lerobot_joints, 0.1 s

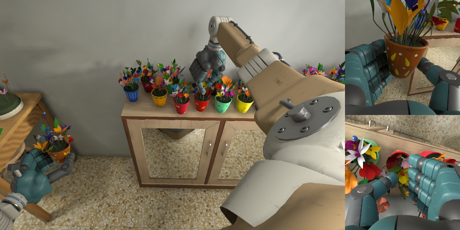R joints 38 59 40 53 -92 -89, 520 -699 1025, 9 6 -99, 52 85 10, 19, tips 0 -22 178, 43 23 183, 14 23 183, -14 23 183, -43 23 183. L joints 30 1 45 93 -48 -10, 678 -28 923, 55 -81 -19, -82 -57 5, 56, tips 0 42 180, 43 -39 183, 14 -39 183, -14 -39 183, -43 -39 183. Torso joints 652. Camera 80 -62 1553, 51 -49 -70, -69 -72 0
{"right_j1.pos": 37.5, "right_j2.pos": 59.2, "right_j3.pos": 39.8, "right_j4.pos": 52.5, "right_j5.pos": -92.0, "right_j6.pos": -89.1, "right_grip.pos": 12, "right_thumb_x.pos": 0.0, "right_thumb_y.pos": -22.1, "right_thumb_z.pos": 178.4, "right_index_x.pos": 42.7, "right_index_y.pos": 22.6, "right_index_z.pos": 182.8, "right_middle_x.pos": 14.2, "right_middle_y.pos": 22.6, "right_middle_z.pos": 182.8, "right_ring_x.pos": -14.2, "right_ring_y.pos": 22.6, "right_ring_z.pos": 182.8, "right_little_x.pos": -42.7, "right_little_y.pos": 22.5, "right_little_z.pos": 182.8, "left_j1.pos": 29.6, "left_j2.pos": 0.7, "left_j3.pos": 45.3, "left_j4.pos": 93.4, "left_j5.pos": -47.7, "left_j6.pos": -9.8, "left_grip.pos": 36, "left_thumb_x.pos": 0.0, "left_thumb_y.pos": 42.4, "left_thumb_z.pos": 180.0, "left_index_x.pos": 42.7, "left_index_y.pos": -39.4, "left_index_z.pos": 183.4, "left_middle_x.pos": 14.2, "left_middle_y.pos": -39.4, "left_middle_z.pos": 183.4, "left_ring_x.pos": -14.2, "left_ring_y.pos": -39.4, "left_ring_z.pos": 183.4, "left_little_x.pos": -42.7, "left_little_y.pos": -39.3, "left_little_z.pos": 183.4, "t1.pos": 651.8}

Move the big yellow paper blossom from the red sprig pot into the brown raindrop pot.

{"right_j1.pos": 37.3, "right_j2.pos": 59.5, "right_j3.pos": 40.5, "right_j4.pos": 52.8, "right_j5.pos": -92.3, "right_j6.pos": -88.9, "right_grip.pos": 2, "right_thumb_x.pos": 0.0, "right_thumb_y.pos": -19.1, "right_thumb_z.pos": 178.4, "right_index_x.pos": 42.7, "right_index_y.pos": 20.8, "right_index_z.pos": 182.9, "right_middle_x.pos": 14.2, "right_middle_y.pos": 19.8, "right_middle_z.pos": 182.9, "right_ring_x.pos": -14.2, "right_ring_y.pos": 20.8, "right_ring_z.pos": 182.8, "right_little_x.pos": -42.7, "right_little_y.pos": 20.8, "right_little_z.pos": 182.9, "left_j1.pos": 29.6, "left_j2.pos": 0.8, "left_j3.pos": 45.4, "left_j4.pos": 93.4, "left_j5.pos": -47.7, "left_j6.pos": -9.8, "left_grip.pos": 26, "left_thumb_x.pos": 0.0, "left_thumb_y.pos": 27.3, "left_thumb_z.pos": 176.9, "left_index_x.pos": 42.7, "left_index_y.pos": -30.6, "left_index_z.pos": 181.8, "left_middle_x.pos": 14.2, "left_middle_y.pos": -30.6, "left_middle_z.pos": 181.8, "left_ring_x.pos": -14.2, "left_ring_y.pos": -30.6, "left_ring_z.pos": 181.8, "left_little_x.pos": -42.7, "left_little_y.pos": -31.6, "left_little_z.pos": 181.8, "t1.pos": 651.8}
